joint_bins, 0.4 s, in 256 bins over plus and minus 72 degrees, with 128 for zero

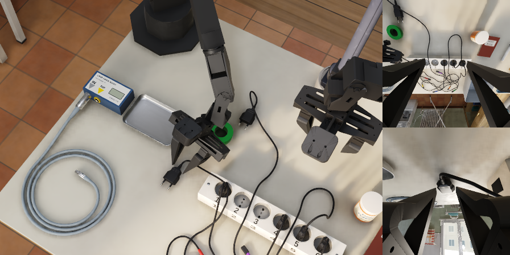R joints 56 18 118 -66 44 113, 398 -197 31, 69 -11 -72, 13 99 -3, 31. L joints 63 25 48 -3 107 64, 281 58 258, 4 3 -100, -3 100 3, 66. Camera 772 89 1128, -38 -26 -89, -56 83 0

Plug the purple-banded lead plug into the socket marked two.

125 125 132 124 120 124 123 128 128 128 128 128 128 255
